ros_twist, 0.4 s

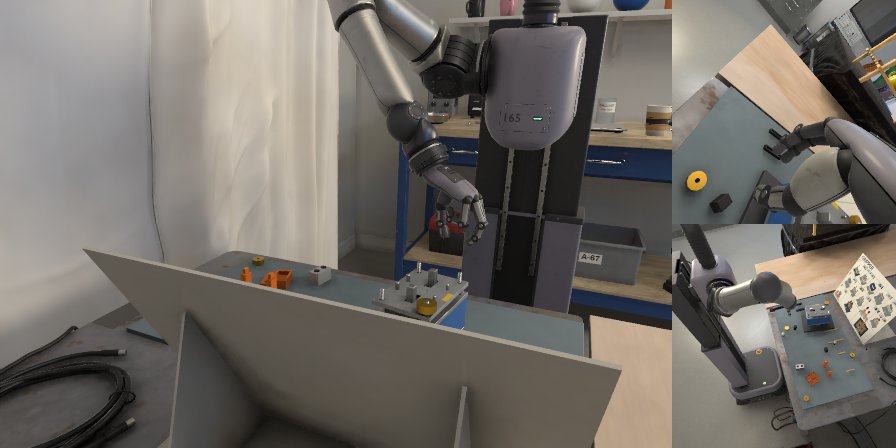R 349 -58 889, 1 1 -100, 25 97 1, 35, tips 13 15 105, 20 63 105, 6 63 105, -8 34 55. Base. Camera 1099 101 1146, -85 -43 -31, -45 89 0

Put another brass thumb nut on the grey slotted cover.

twist: {linear: {x: -0.055, y: -0.003, z: -0.170}, angular: {x: 0.00, y: 0.00, z: 0.76}}
gripper: {position: 0.035}
thumb: {thumb_x: 0.000, thumb_y: 0.000, thumb_z: 0.000}
index: {index_x: 0.000, index_y: 0.000, index_z: 0.000}
middle: {middle_x: 0.000, middle_y: 0.000, middle_z: 0.000}
ring: {ring_x: 0.000, ring_y: 0.000, ring_z: 0.000}
cmd_vel: {linear: {x: 0.000, y: 0.000}, angular: {z: 0.000}}
